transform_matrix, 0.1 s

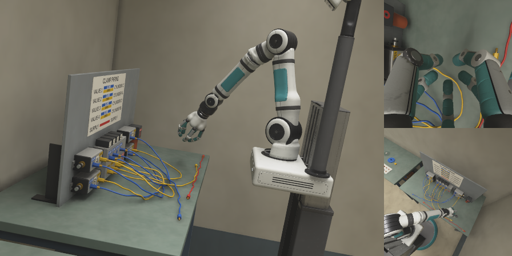R 481 -288 159, 45 -34 -83, -55 62 -56, 37, tips 0 -26 146, 24 -8 146, 15 21 147, -16 22 146, -24 -8 147. Base. Camera 285 1620 565, 9 -98 -19, -98 -12 15
matrix: -0.699 -0.555 0.451 0.481 -0.709 0.619 -0.338 -0.288 -0.092 -0.556 -0.826 0.159; gripper: 0.037; thumb: 0.000 -0.026 0.146; index: 0.024 -0.008 0.146; middle: 0.015 0.021 0.147; ring: -0.016 0.022 0.146; little: -0.024 -0.008 0.147
base: 0.000 0.000 0.000

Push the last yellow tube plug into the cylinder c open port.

matrix: -0.879 -0.419 0.227 0.434 -0.469 0.845 -0.257 -0.305 -0.084 -0.332 -0.939 0.137; thumb: 0.000 -0.027 0.146; index: 0.025 -0.008 0.146; middle: 0.016 0.022 0.146
